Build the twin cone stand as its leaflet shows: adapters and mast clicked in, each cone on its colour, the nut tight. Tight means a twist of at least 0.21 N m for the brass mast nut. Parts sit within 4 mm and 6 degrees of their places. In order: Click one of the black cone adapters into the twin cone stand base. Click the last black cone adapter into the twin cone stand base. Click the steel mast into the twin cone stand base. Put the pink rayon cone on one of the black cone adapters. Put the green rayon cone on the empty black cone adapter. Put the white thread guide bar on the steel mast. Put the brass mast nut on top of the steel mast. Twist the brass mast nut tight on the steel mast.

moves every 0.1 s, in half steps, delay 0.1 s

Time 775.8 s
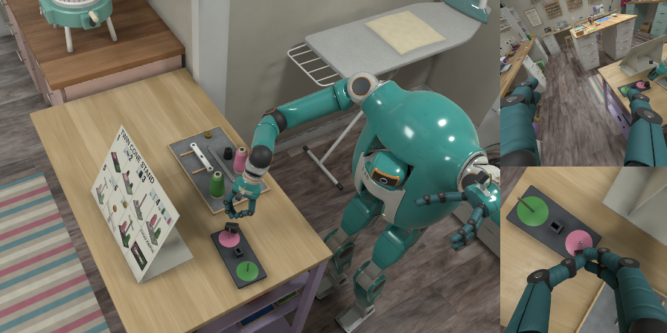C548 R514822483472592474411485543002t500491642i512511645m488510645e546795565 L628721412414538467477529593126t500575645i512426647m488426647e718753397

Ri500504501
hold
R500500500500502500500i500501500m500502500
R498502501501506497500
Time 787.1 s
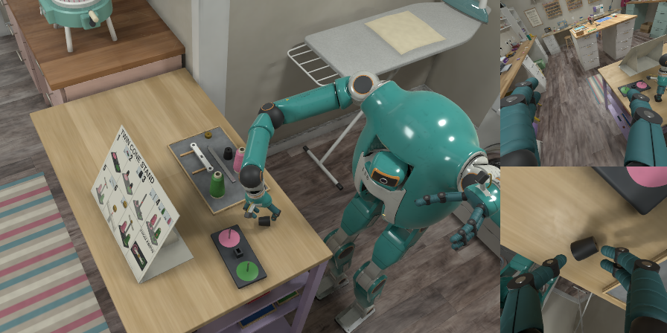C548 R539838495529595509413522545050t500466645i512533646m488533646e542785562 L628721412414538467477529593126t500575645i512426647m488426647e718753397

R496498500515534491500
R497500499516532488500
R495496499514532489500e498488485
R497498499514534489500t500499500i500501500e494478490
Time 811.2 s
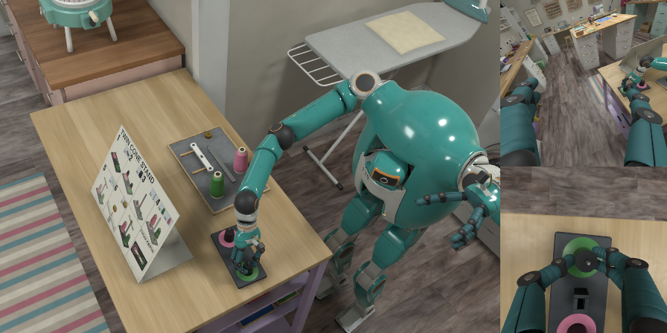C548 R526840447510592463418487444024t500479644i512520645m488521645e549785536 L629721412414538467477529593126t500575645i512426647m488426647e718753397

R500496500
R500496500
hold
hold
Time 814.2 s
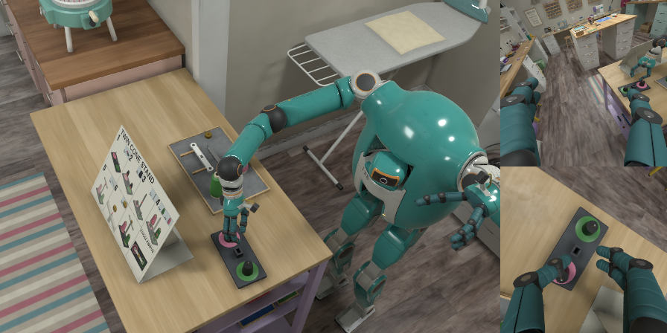C548 R516817463518593468457478413036t500473645i512526647m488527647e541773547 L628721412414538467477529593126t500575645i512426647m488426647e718753397

R475478548499464505500
R473488553499464505500
R475494556500462507500
R477498560500462507500
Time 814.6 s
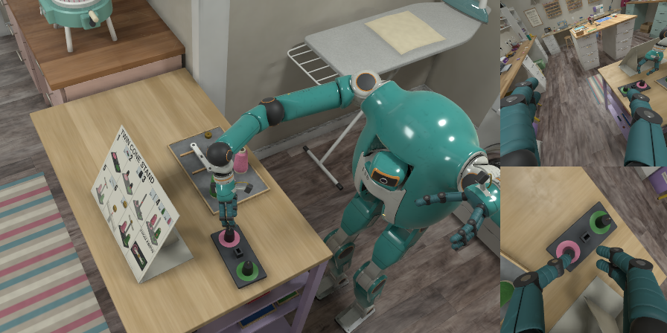C548 R510812474522594472483476404036t500473645i512526647m488527647e539770551 L628721412414538467477529593126t500575645i512426647m488426647e718753397

R476500558498462508500
R475500559498462508500
R477500560500462507500
R477500560500462507500
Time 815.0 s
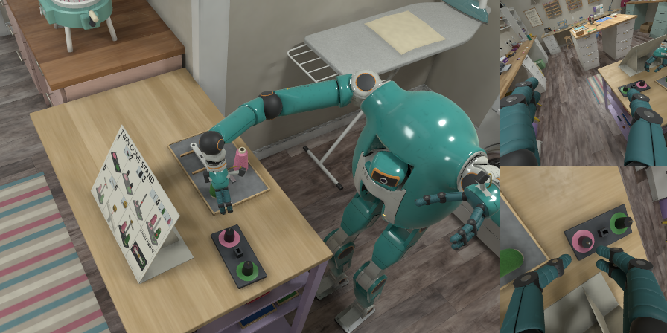C548 R505812487523595477513474404036t500473645i512526647m488527647e537768558 L628721412414538467477529593126t500575645i512426647m488426647e718753397

R476500558500464507500e496486528
R476498558500464507500e496484528
R476498558500462507500
R477500560500462507500
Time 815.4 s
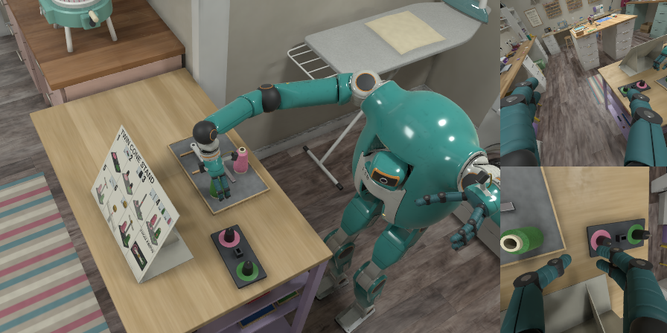C548 R500811500523596483540475412036t500473645i512526647m488527647e537766564 L628721412414538467477529593126t500575645i512426647m488426647e718753397

R476498558500462507500
R476498558498462508500
R477500560500462507500m500499500
R477500560500462507500
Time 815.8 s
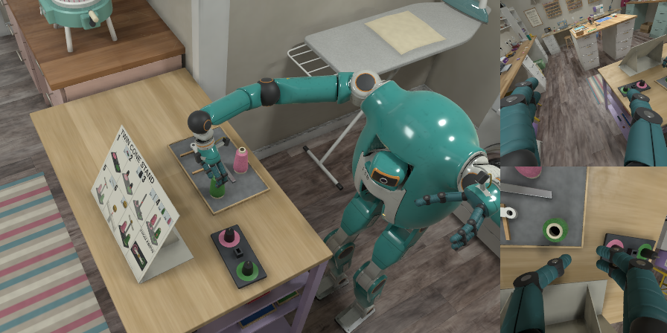C548 R495811513522597489564477427036t500473645i512526647m488527647e536764570 L628721412414538467477529593126t500575645i512426647m488426647e718753397

R476500558500462507500
R476500561500462507500
R477498560498462508500
R477498560498464508500
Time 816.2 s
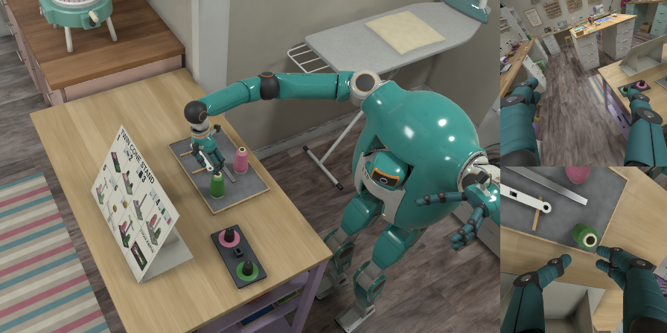C548 R490811526520598494583480448036t500473645i512526647m488526646e536763576 L628721412414538467477529593126t500575645i512426647m488426647e718753397

R478500557500464507500
R484508556500462507500
R492516553499462505500
R504526549497462507500
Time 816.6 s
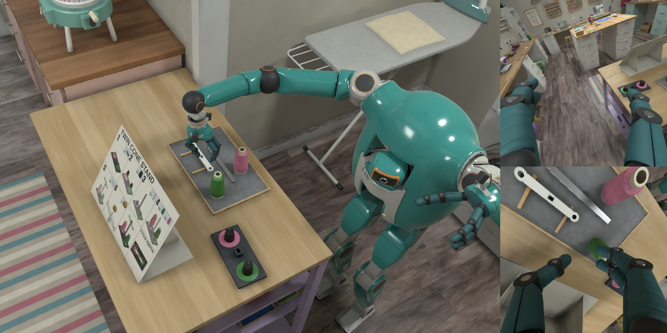C548 R486812539515599497595485474036t500473645i512526647m488526646e537762583 L628721412414538467477529593126t500575645i512426647m488426647e718753397

R514534543498462508500
R520542542498462508500e517506560
R522544541500464507500
R520546542499464505500
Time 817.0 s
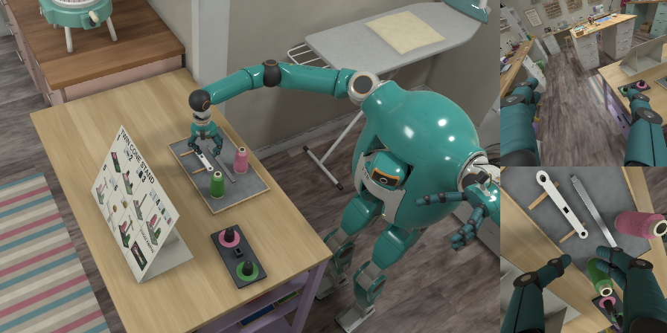C548 R488818549510599500599490502036t500473645i512526647m488526646e540764595 L628721412414538467477529593126t500575645i512426647m488426647e718753397

R520544542497462507500
R522546541497462507500
R522544541498464508500
R521540539500466507500
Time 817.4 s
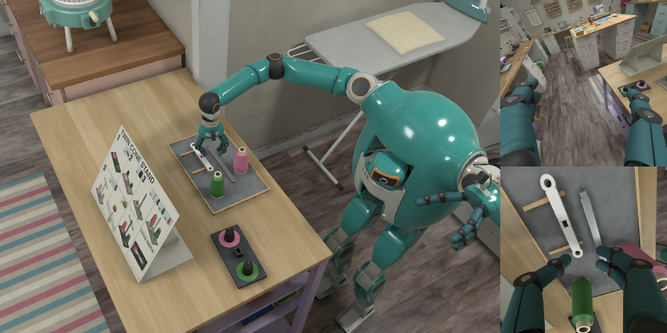C548 R493828558505600501595495530036t500473645i512526647m488526646e545765606 L628721412414538467477529593126t500575645i512426647m488426647e718753397

R518536534499470505500
R513528525498478504500
R507516517499486503500
R504506507
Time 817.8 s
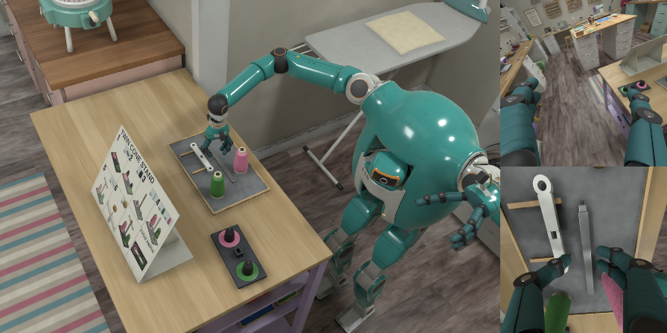C548 R496836565500600500587500550036t500473645i512526647m488526646e550764614 L628721412414538467477529593126t500575645i512426647m488426647e718753397

R501502502500498500500
hold
hold
R500508500i500499500
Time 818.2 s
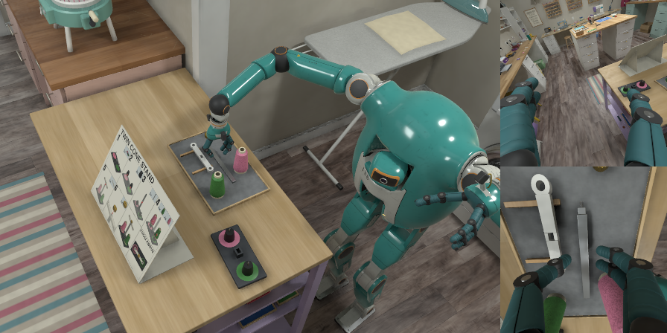C548 R497837566500600500585500553036t500473645i512526647m488526646e550764615 L628721412414538467477529593126t500575645i512426647m488426647e718753397

R500518500t500504499i500496499m500497499
R502530499t500503500i500497500m500497500
R501538502t500505499i500496499m500496499
R501534502t500501500i500498500m500498500
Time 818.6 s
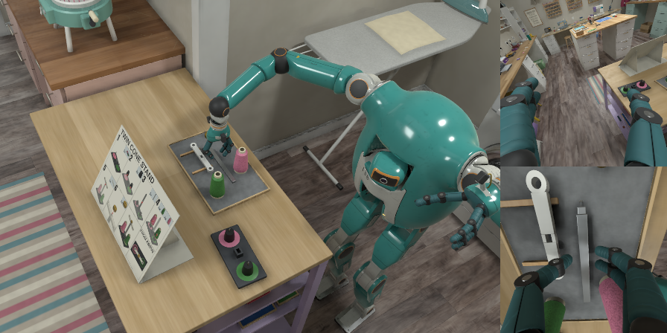C548 R497840566500600500585500553031t500475645i512524646m488524646e550766615 L628721412414538467477529593126t500575645i512426647m488426647e718753397

R500522500t500506499i500495499m500496499
R500510500t500500501i500500501m500500501
R500508500500498500500t500505499i500495499m500496499
Rt500497501i500500501m500501501
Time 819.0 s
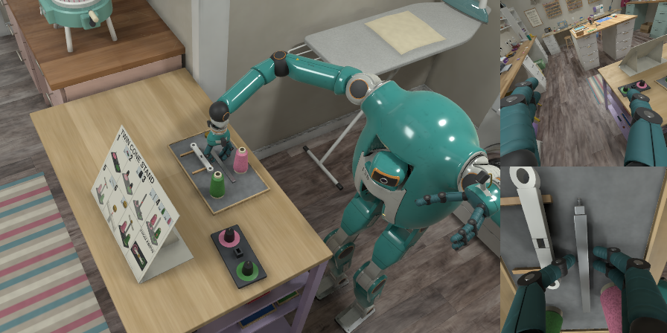C548 R497845566500600500585500552024t500479644i512522646m488521646e550768614 L629721412414538467477529593126t500575645i512426647m488426647e718753397

Ri500501501m500502501
Rt500496501
R500506500t500496501
Rt500501501i500498501m500498501
Rt500510501i500490501m500490501
R500506500t500502500i500498500m500499500
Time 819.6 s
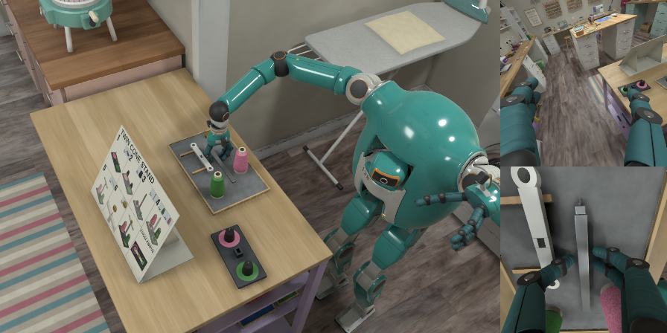C548 R497845566500600500585500553025t500478645i512521646m488520646e550768614 L628721412414538467477529593126t500575645i512426647m488426647e718753397

R499506498t500510497i500492498m500492498
Rt500516493i500487495m500487495
Rt500516494i500487496m500487496
Rm500488496
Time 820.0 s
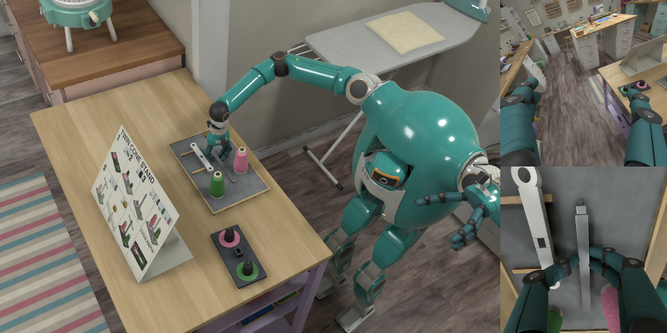C548 R497845566500600500585500553011t500486644i512515645m488515646e550768614 L628721412414538467477529593126t500575645i512426647m488426647e718753397

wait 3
R502496499
R502486499
R499464494501496506500
R496446486502494511500
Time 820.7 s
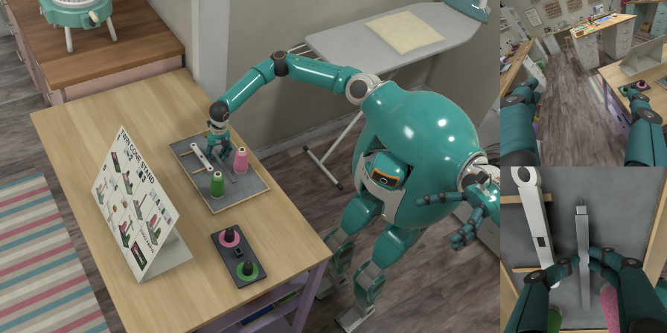C548 R497844566500600500585500553011t500486644i512514646m488514646e550768614 L628721412414538467477529593126t500575645i512426647m488426647e718753397

R495432475503488517500
R494428466506484522500
R493424460509480527500
R492424458508480530500
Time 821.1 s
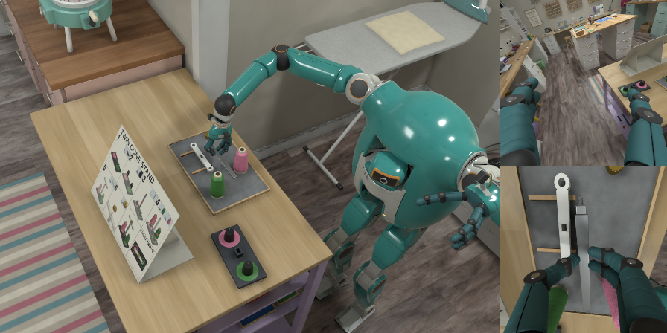C548 R496830561488599503580508560011t500486644i512514646m488514646e550761615 L628721412414538467477529593126t500575645i512426647m488426647e718753397

R492424458507480531500
R493426457508478530500
R494430455508478530500
R497434453508478530500
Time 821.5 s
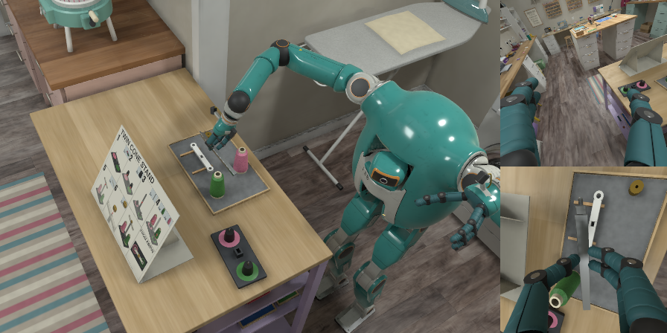C548 R493814552465593505566521573011t500486644i512514646m488514646e549756614 L628721412414538467477529593126t500575645i512426647m488426647e718753397

R506444448508478530500
R518456440508478530500
R529470432508478530500
R535480426508480530500
